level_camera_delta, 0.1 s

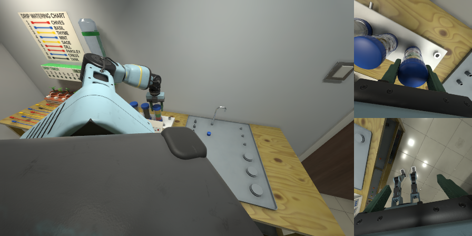R 292 260 -139, 0 100 0, 41 0 -91, 110. L -137 473 673, 0 100 0, 100 0 0, 56. Base. Head 66 39. Camera 608, 0 63 77, 100 0 0

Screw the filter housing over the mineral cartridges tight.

R500500500 L501501499500521501512 B500500500
